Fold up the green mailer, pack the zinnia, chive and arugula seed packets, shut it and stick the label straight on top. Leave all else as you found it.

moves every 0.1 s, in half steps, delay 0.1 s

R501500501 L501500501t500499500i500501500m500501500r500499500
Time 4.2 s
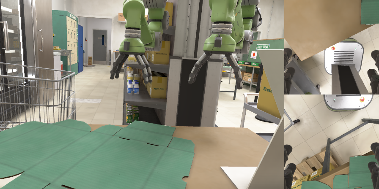C513 R491529449500600500591500458126t518426647i518574647m482574647r482426647e512491519 L561524416500600500409500542126t518574647i518426647m482426647r482574647e602488475

R497500494t500506500i500494500m500494500r500506500 L497500494t500494500i500506500m500506500r500494500
R493502484t500512500i500489500m500489500r500511500 L493502484t500488500i500512500m500512500r500488500
R492502483t500511500i500489500m500489500r500511500 L492502483t500489500i500512500m500512500r500488500
Rt500509499i500490499m500490499r500511499 Lt500491500i500511500m500511500r500489500
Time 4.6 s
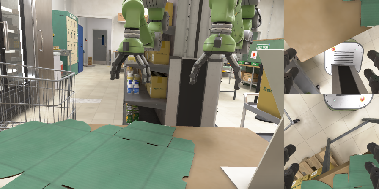C513 R490529447500600500591500458111t518437647i518564647m482564647r482436647e511491516 L560524414500600500409500542110t518563647i518437647m482437647r482563647e600488473

Rt500506500i500489500m500489500r500511500 Lt500494500i500511500m500511500r500489500
Rt500505500i500489500m500489500r500511500 Lt500495500i500511500m500511500r500489500
Rt500506500i500488500m500488500r500512500 Lt500495500i500511500m500511500r500489500
Rt500507500i500489500m500489500r500511500 Lt500493500i500511500m500511500r500489500
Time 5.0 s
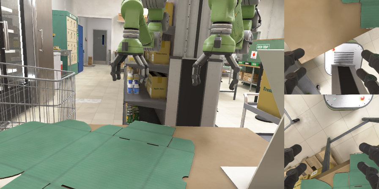C513 R490529446500600500591500458093t518443647i518552647m482552647r482448647e511491516 L560524413500600500409500542092t518556647i518448647m482448647r482552647e600488473

Rt500508500i500489500m500489500r500511500 Lt500492500i500511500m500511500r500489500
Rt500508500i500488500m500488500r500512500 L501500501t500491500i500512500m500512500r500488500
Rt500508500i500488500m500488500r500512500 Lt500491500i500512500m500512500r500488500
Rt500509500i500488500m500488500r500512500 Lt500491500i500512500m500512500r500488500
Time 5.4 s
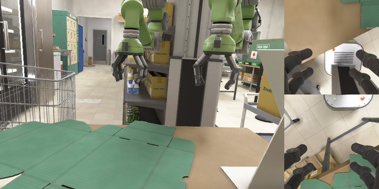C513 R490529446500600500591500458067t518454647i518537647m482537647r482463647e511491516 L560524413500600500409500542066t518545647i518463647m482463647r482537647e600488473

Rt500509500i500488500m500488500r500512500 L500498503t500492500i500512500m500512500r500488500
Rt500511500i500489500m500489500r500507500 Lt500490500i500507500m500507500r500493500
Rt500512500i500494500m500494500r500506500 Lt500488500i500506500m500506500r500494500
R500494503t500512500i500496500m500496500r500504500 L501494501t500488500i500504500m500504500r500496500
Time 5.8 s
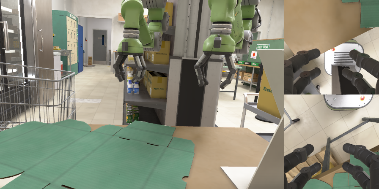C513 R490529446500600500591500458041t518467647i518524647m482524647r482474647e511491516 L560524414500600500409500542043t518533647i518474647m482474647r482526647e600488473

R500482503t500502499i500495499m500495499r500505499e500486503 L501482501t500497499i500505499m500505499r500495499e500482503
R501464501t500509497i500484495m500484495r500516495e500472500 L501466501t500491497i500516495m500516495r500484495e500466500
R501452501t500504500i500501500m500501500r500501500e499458499 L501452501t500496500i500501500m500501500r500499500e499458499
R501452501t500508499i500493498m500493498r500508498e500454500 L501450501t500492499i500508498m500508498r500492498e499456499
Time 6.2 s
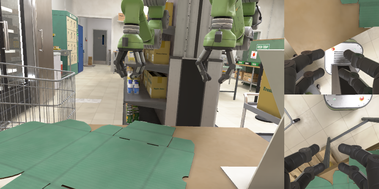C513 R490522447500600500591500458022t518477645i518515644m482515644r482484644e511485516 L560518414500600500409500542022t518523645i518485644m482485644r482515644e600482473

R501458501t500500501i500508502m500508502r500493502e500458500 L501458501t500500501i500492502m500492502r500508502e500456500
R501472501t500499501e500468503 L500472503i500494501m500494501r500506501e500468503
Re501484501
hold
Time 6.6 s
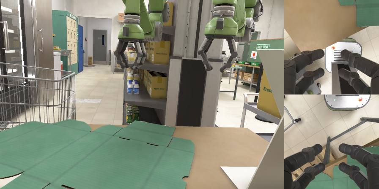C513 R490517447500600500591500458029t518477646i518522646m482522646r482479646e511479516 L560512414500600500409500542028t518523646i518478646m482478646r482522646e600476473

hold
hold
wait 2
R498502504500500503500
R491508508501500507500
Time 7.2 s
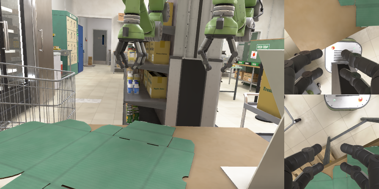C513 R490517447499600500591501458030t518477647i518523646m482523646r482478646e511479516 L560512414500600500409500542030t518523646i518477646m482477646r482523646e600476473

R484516512504500513500
R477524516505500517500
R471530522506502524500
R464532526506500530500
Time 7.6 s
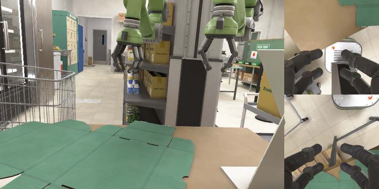C513 R485522450487599504590513458030t518477647i518523646m482523646r482478646e512482519 L560512414500600500409500542030t518523646i518477646m482477646r482523646e600476473

R455534529505498537500e505516531
R450532528505496543500
R447528528503494547500
R443520527499492551500
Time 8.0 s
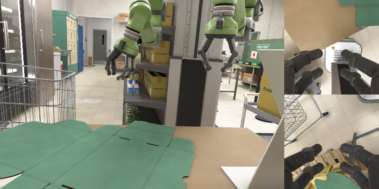C513 R474528455459591506583540461030t518477647i518523646m482523646r482478646e513486526 L560512414500600500409500542030t518523646i518477646m482477646r482523646e600476473

R443512521496486554500
R446502513493480556500
R455492504489474558500
R466480493483466558500
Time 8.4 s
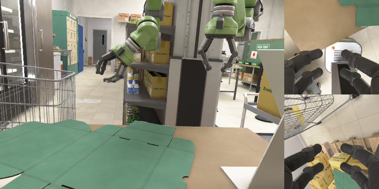C513 R461528458428569495567567468030t518477647i518523646m482523646r482478646e513490538 L560512414500600500409500542030t518523646i518477646m482477646r482523646e600476473

R483472483480458557500
R503466475479450553500e477502580 Le500498500
R521464464493438551500e478500573 Le500496500
R524466453528426562500e490496554
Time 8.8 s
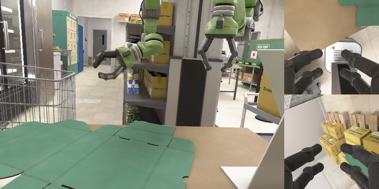C513 R460522453415539465549584476030t518477647i518523646m482523646r482478646e510491550 L560512414500600500409500542030t518523646i518477646m482477646r482523646e600476473

R523474445560426578500e508496531
R524484447578432588500e518500516 L501500499
R527494450582438595500e521504508 Le500498500
R534504451581442600500e523502503
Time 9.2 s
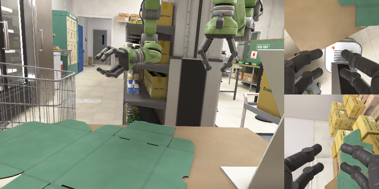C513 R466516440428516432486592537030t518477647i518523646m482523646r482478646e511491557 L560512414500600500409500542030t518523646i518477646m482477646r482523646e600476473

R544508450577442604500e525504501
R549510448569442605500e528510498
R552510445561442605500e531520489 Le500500500
R555514448554444603500e532520484
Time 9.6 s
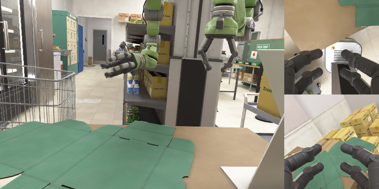C513 R476518428451509413418529549030t518477647i518523646m482523646r482478646e516493556 L560512414500600500409500542030t518523646i518477646m482477646r482523646e600476473

R555520456548446600500e530520482 Le500498500
R552532465544448596500
R549536473539450593500
R546546481536450590500e522516479
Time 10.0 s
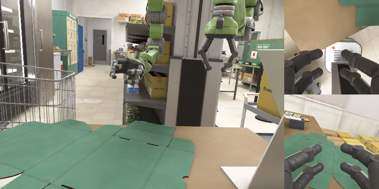C513 R488524420478514403412455514030t518477647i518523646m482523646r482478646e521497553 L560512414500600500409500542030t518523646i518477646m482477646r482523646e600475473

R540546490532452583500
R535548497528452576500
R530550502525456570500
R524548508521458563500
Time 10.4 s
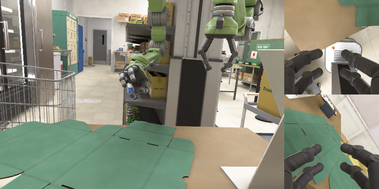C513 R496535419499527404452416477030t518477647i518523646m482523646r482478646e524499549 L560512414500600500409500542030t518523646i518477646m482477646r482523646e600475473

R520546512518462554500
R515540513516466546500
R512534513513470537500
R510528513511474531500
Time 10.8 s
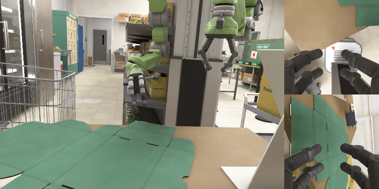C513 R500544422511540409491409459030t518477647i518523646m482523646r482478646e526501546 L560512414500600500409500542030t518523646i518477646m482477646r482523646e600475473

R505522511508480523500
R504516507507486516500
R501508504503492509500
hold
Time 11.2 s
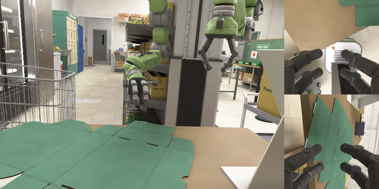C513 R501548423515545412508411455030t518477647i518523646m482523646r482478646e526501545 L560512414500600500409500542030t518523646i518477646m482477646r482523646e600475473

hold
hold
R491528517500516500500t500498500i500502500m500502500r500497500
R485556531500530500500
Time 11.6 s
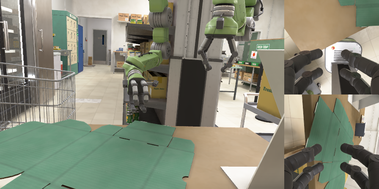C513 R500550424512545412506411455031t518476647i518523646m482523646r482477646e527501546 L560512414500600500409500542030t518523646i518477646m482477646r482523646e600475473

R485568528500528500500
R491558508500516500500t500502500i500498500m500498500r500502500
R502540484500498500500t500505499i500493499m500493499r500507499
R512522466500484500500t500502500i500498500m500499500r500501500
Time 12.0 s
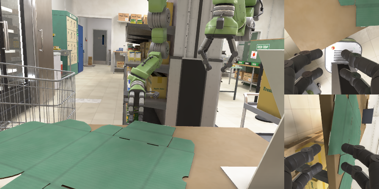C513 R499562426502545411501411455029t518477647i518522646m482522646r482477646e524502547 L560512414500600500409500542030t518523646i518477646m482477646r482523646e600475473

R517508457500478500500t500502500i500499500m500499500r500501500
R521504461501478501500t500508498i500490497m500490497r500510497
R513500476501484501500t500502500i500499500m500499500r500501500
Rt500504499i500494499m500494499r500506499
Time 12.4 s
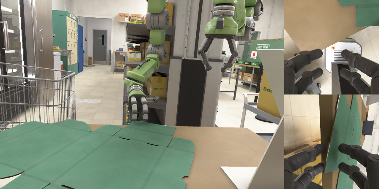C513 R502563419514545412508411455017t518483645i518516645m482516645r482484645e521505539 L560512413500600500409500542030t518523646i518477646m482477646r482523646e600475473

Rt500497501i500504502m500504502r500496502
Rt500501501i500500501m500500501r500500501
Rt500501500i500499500m500499500r500501500
Rt500510497i500487495m500487495r500514495
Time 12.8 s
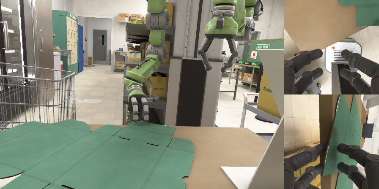C513 R502563419515545412508411455019t518482646i518517646m482517646r482482646e521505539 L560512414500600500409500542030t518523646i518477646m482477646r482523646e600475473

Rt500501500i500499500m500499500r500501500
Rt500507498i500490497m500490497r500510497
Rt500496502i500506503m500505503r500495503
Rt500499501i500502502m500502502r500498502
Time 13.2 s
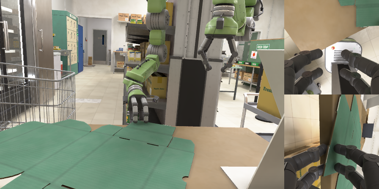C513 R502563419515546412508411455006t518488645i518510644m482510644r482490644e521505539 L560512414500600500409500542030t518523646i518477646m482477646r482523646e600475473

Rt500499501i500501501m500502501r500499501
Rt500509497i500487495m500488495r500512495
Rt500501501i500499501m500499501r500501501
Rt500503499i500496499m500495499r500505499
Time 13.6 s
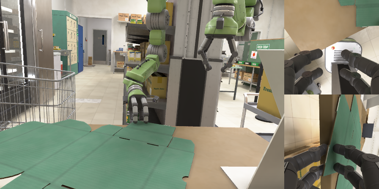C513 R502563419515545412508411455003t518490645i518508645m482508644r482490645e521505539 L560512414500600500409500542030t518523646i518477646m482477646r482523646e600475473

Rt500506497i500490495m500490496r500512495
Rt500512494i500483491m500483491r500519490
Rt500517491i500475485m500475485r500527484
Rt500517491i500474485m500475485r500527484
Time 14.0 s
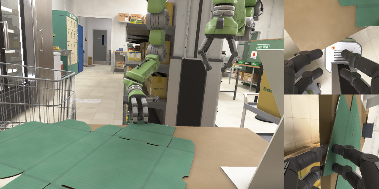C513 R502563419515545412508411455000t518491644i518507644m482507644r482491645e521505539 L560512414500600500409500542030t518523646i518477646m482477646r482523646e600475473

hold
Rm500475485r500527484
Rr500527483
hold
hold
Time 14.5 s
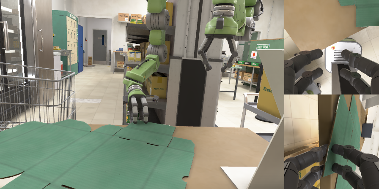C513 R502563419515545412508411456000t518492644i518507644m482507644r482492645e521505539 L560512414500600500409500542030t518523646i518477646m482477646r482523646e600475473

B500498502
B499491507
B497481516
B495471524
B494462532
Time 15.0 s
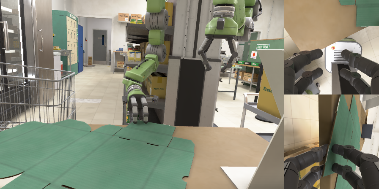C513 R502563419518545412509411456000t518492644i518507644m482506644r482492645e515505541 L560512416500600501408499539030t518523646i518477646m482477646r482523646e596475479

B494453539
B493446545
B493441549
B492438552
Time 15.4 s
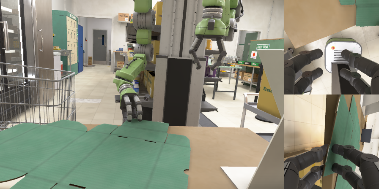C513 R495563423528545415514411458000t518492644i518507644m482506644r482492645e493505546 L553512427500600500404500528030t518523646i518477646m482477646r482523646e581475494

B492436554
B492435555
B493435554
B493438551
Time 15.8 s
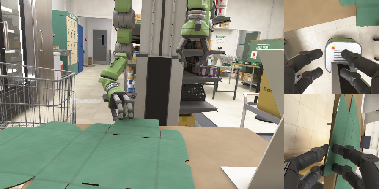C513 R487563427539545419520410460000t518492644i518507644m482506644r482492645e472505548 L545512438500600500401500514030t518523646i518477646m482477646r482523646e566475507

B493443548
B493449543
R504502499501500501500 B494455538
B495464530
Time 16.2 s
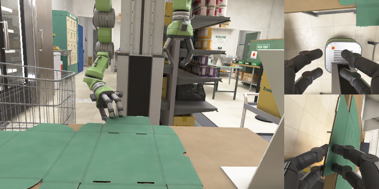C513 R478563429551544426525410463000t518492644i518507644m482506644r482492645e442505546 L532511449500600500400500499030t518523646i518477646m482477646r482523646e542475521

B496473523
B497483514
R504502502
hold
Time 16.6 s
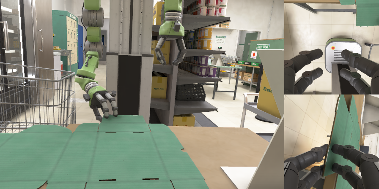C513 R474563430555544429527410465000t518492644i518507644m482506644r482492645e433505544 L527512453500600500400500493030t518523646i518477646m482477646r482523646e534475525

hold
hold
hold
hold
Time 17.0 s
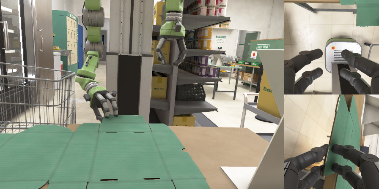C513 R475563430555545429527410465000t518492644i518507644m482506644r482492645e434505545 L528512453500600500400500493030t518523646i518477646m482477646r482523646e535475525

R479492498500494500500
R459484498501488501500
R445478494503484503500
R441478493503480503500
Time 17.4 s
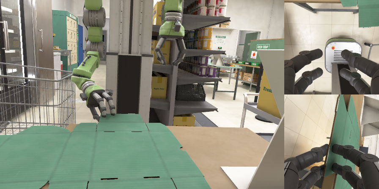C513 R469561430559545433529410466000t518493644i518507644m482506644r482492645e439506543 L528512453500600500400500493030t518523646i518477646m482477646r482523646e535475525

R431476491501478504500
R424476490501474504500
R418484489503472503500
R415492487500470503500
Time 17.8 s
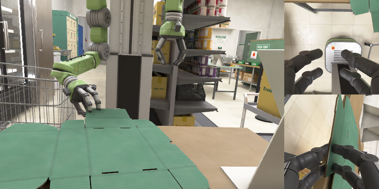C513 R455556428569546444535411470000t518493644i518507644m482506644r482492644e441508529 L528512453500600500400500493030t518523646i518477646m482477646r482523646e535475525

R415496487500470503500
R417496488500468503500
R424496495500468503500
R432498504500468503500
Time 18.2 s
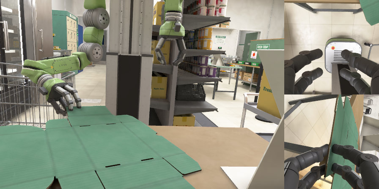C513 R440556427578547458541412477000t518493644i518507644m482505644r482492644e434508515 L528512453500600500400500493030t518523646i518477646m482477646r482523646e535475525

R443500513501470501500
R453504520500472500500
R463514525499474501500
R470522526499474501500
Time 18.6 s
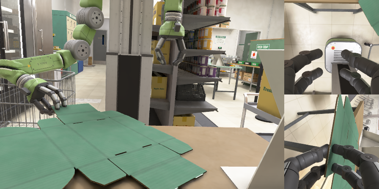C513 R427557430586546477544411487000t518493644i518507644m482505644r482492644e420505500 L528512453500600500400500493030t518523646i518477646m482477646r482523646e535475525

R477526525500478500500
R481526521500482500500t500512494i500480489m500482490r500521488
R491518514t500504498i500493497m500493497r500508497
Rt500499500i500501500m500501500r500499500
